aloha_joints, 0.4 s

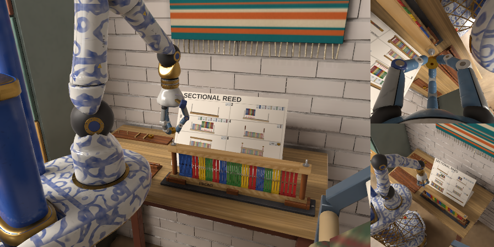R joints 29 3 30 135 -2 43 -127, 354 1 213, -1 0 -100, -65 76 1, 20, tips 0 -19 146, 16 9 146, -15 9 145. Torso joints 585. Base. Camera -354 -722 664, 67 63 -39, 67 -74 -3
[0.502, 0.056, 0.518, 2.358, -0.043, 0.748, -2.225, 0.14, 0.000, -0.019, 0.146, 0.016, 0.009, 0.146, -0.015, 0.009, 0.145, 0.585, 0.000, 0.000, 0.000]

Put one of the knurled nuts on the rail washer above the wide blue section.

[0.485, 0.096, 0.514, 2.397, -0.097, 0.659, -2.170, 0.04, 0.000, -0.007, 0.140, 0.003, 0.001, 0.139, -0.002, 0.001, 0.138, 0.585, 0.000, 0.000, 0.000]
